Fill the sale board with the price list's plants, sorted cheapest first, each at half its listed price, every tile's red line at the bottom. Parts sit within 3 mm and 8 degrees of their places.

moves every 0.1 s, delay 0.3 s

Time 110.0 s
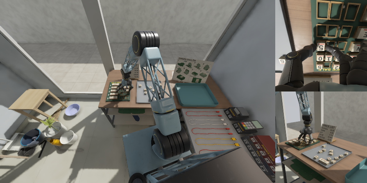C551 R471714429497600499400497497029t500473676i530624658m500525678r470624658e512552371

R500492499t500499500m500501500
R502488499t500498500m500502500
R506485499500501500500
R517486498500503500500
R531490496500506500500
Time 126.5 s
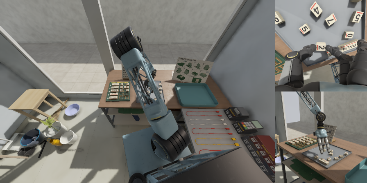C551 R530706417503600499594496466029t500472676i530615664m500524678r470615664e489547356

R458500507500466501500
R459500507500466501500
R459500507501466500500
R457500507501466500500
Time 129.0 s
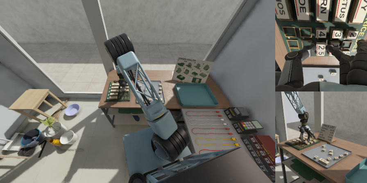C551 R462711429500600504498496600029t500472676i530615664m500524678r470615664e481552356

R500503500
R500502500m500498500
Rt500501500m500499500
Rt500499500m500500499
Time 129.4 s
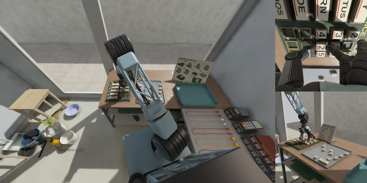C551 R462713429500600504499496600029t500472676i530615664m500524678r470615664e481553356

R501500500m500501500
Rt500498500m500501500
Rm500501500
Rm500501500
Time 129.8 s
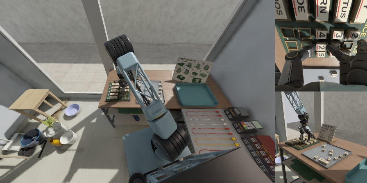C551 R462713429500600504499496600031t500471676i530615664m500525678r470615664e481554357

Ri500502498m500502500r500502498
hold
hold
R500496500
R500492500
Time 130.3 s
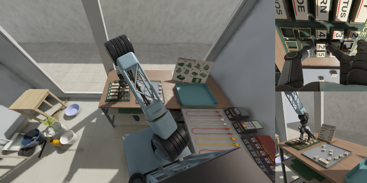C551 R462713429500600504499496600033t500470676i530615664m500526678r470615664e481554357

R502488500500501500500i500503498r500503498
R506485501499503500500i500508494r500508494
R517487503499507500500t500501500i500506495r500506495e504492495
R530491505500513500500i500504497r500504497e507493498
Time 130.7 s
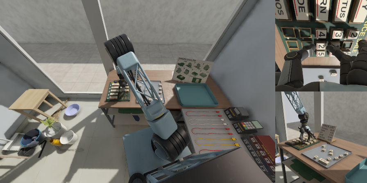C551 R462711429500600504499496600034t500470676i530617663m500527678r470617663e481552355

R543495507500519500500
R554498510500524500500
R559500511500526500500
R559500510500526500500
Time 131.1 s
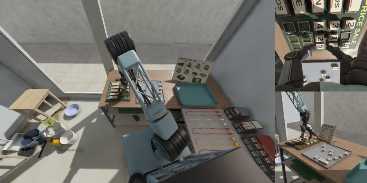C551 R472706430500600503514497599033t500471676i530625657m500527678r470625657e485548355

R559500510500525500500
R559500510500525500500
R559500510500526499500
R558500510500526499500
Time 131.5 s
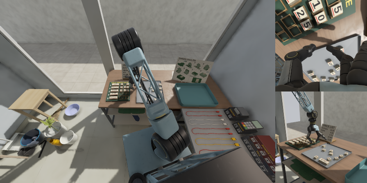C551 R497706435501600503551497586033t500471676i530625657m500527678r470625657e494548360

R558500510500525500500e515508514
R557500510500524500500
R547503508500521500500
R536506506500516499500
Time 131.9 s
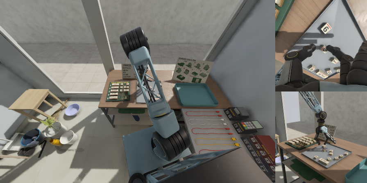C551 R523706439503600502580497560033t500471676i530625657m500527678r470625657e501550366

R521507504500509499500
R509508501500504499500
R503507500
R500505500
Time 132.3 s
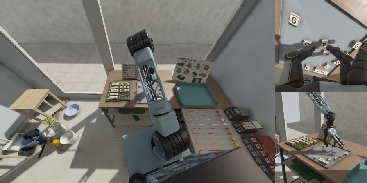C551 R542708442503600501594497534033t500471676i530625657m500527678r470625657e506554371

hold
hold
hold
R500504500
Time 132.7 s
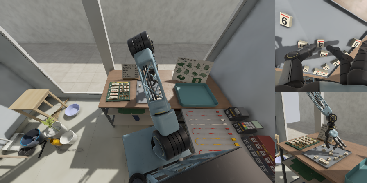C551 R543710442504600501595496532033t500471676i530625657m500527678r470625657e506556372

R500508500
R500511500
R500512499t500502500m500499500
R500510499t500501500
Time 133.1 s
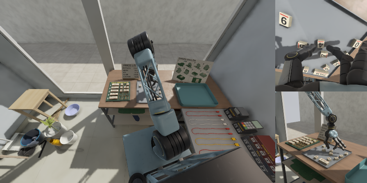C551 R543712442504600501594496533033t500471676i530625657m500527678r470625657e506556372

R500507500t500502499i500498502m500497499r500498502
Rt500501500i500499500m500500501r500499500
Rm500500501
R500500500t500502500i500499500m500498500r500499500
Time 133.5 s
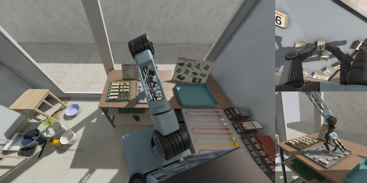C551 R543716442504600501594496533031t500472676i530625657m500526677r470625657e507559375

Rt500501500i500504497m500498500r500504497
Rt500504500m500495500
Rt500504500m500495500
Rt500501500m500499500
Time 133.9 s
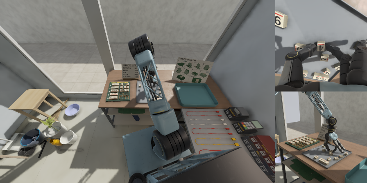C551 R543717442504600501594496533028t500473676i530619662m500525678r470619662e507560375

Rt500501500i500501499m500497499r500501499
Ri500499501r500499501
Rt500502500i500498502m500496499r500498502
hold
Ri500498501r500498501
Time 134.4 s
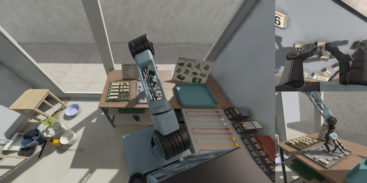C551 R543717442504600501594496533024t500475676i530622659m500523678r470622659e507560375

hold
R500499500i500499501r500499501
R500494500t500502499i500496503r500496503
R500488500
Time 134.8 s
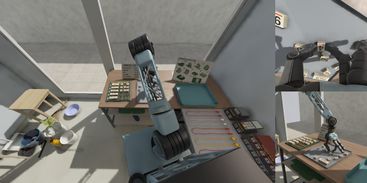C551 R543717442504600501594496533023t500476676i530618662m500522678r470618662e507560375

R499482499500499501500i500498501r500499501
R496478498500497501500i500499501r500499500
R490480496500490500500
R482485494500481499500r500499500
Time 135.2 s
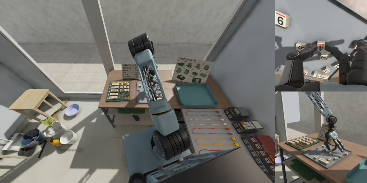C551 R543712442503600501594497533023t500476676i530615665m500522678r470616664e507556373

R474492491500473499500
R468497490500468500500i500501499
R465500488499465500500
R464500488499464500500
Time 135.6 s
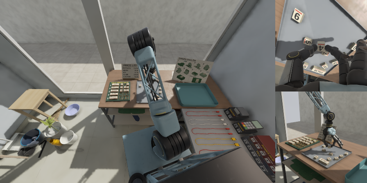C551 R536705440503600502582496557023t500476676i530615665m500522678r470615665e507549367

R464501488500465501500i500499500r500500501
R465500488500465501500
R465500488500464500500e499493493
R464500488500464500500r500502498e498494494
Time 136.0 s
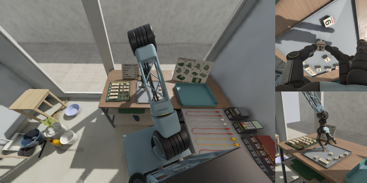C551 R520706435502600503541496591023t500476676i530615665m500522678r470616664e508544363

R464499488499465500500
R466499488499465501500
R465500488500465501500r500498501
R465500489500465500500
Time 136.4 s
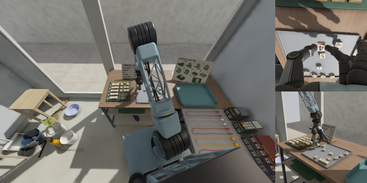C551 R504705429500600503487497599023t500476676i530614665m500522678r470616664e507542361

R465500488500465500500
R465500488500464501500
R465500488500464501500
R465500489499465500500
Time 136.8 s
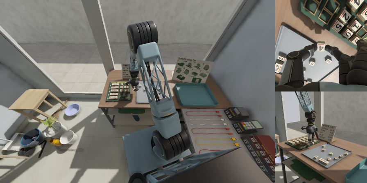C551 R489706424498600503437497577023t500476676i530614665m500522678r470615665e507541360

R464500488499465500500
R466500489500466501500
R472503490500472501500
R479507493500479500500
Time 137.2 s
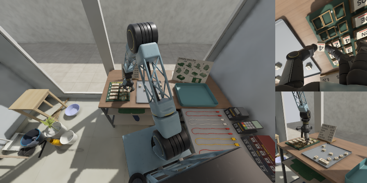C551 R473706419497600501405497532023t500476676i530614665m500522678r470615665e507541360

R487510496500487500500
R494510498
R499509500500499501500
R500507500
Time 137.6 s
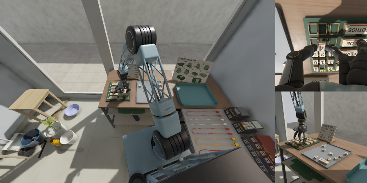C551 R463708416497600500400497499023t500476676i530614665m500522678r470615665e505544362

R501503500500500500500
hold
hold
R500500500
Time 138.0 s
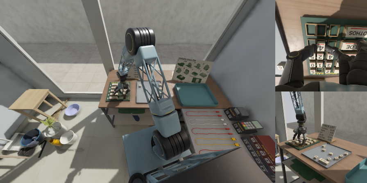C551 R463711415496600499400496498023t500476676i530614665m500522678r470615665e505546364

hold
R500501500
R500503500
R500504500
R500504500
R501504500
R501503500m500498499
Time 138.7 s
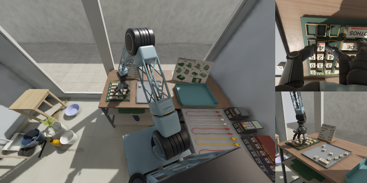C551 R463712415496600499400496498023t500476676i530614665m500522678r470615665e504547365

Rt500501500m500499500
Rt500499500m500501500
hold
R500500500t500499500m500501500
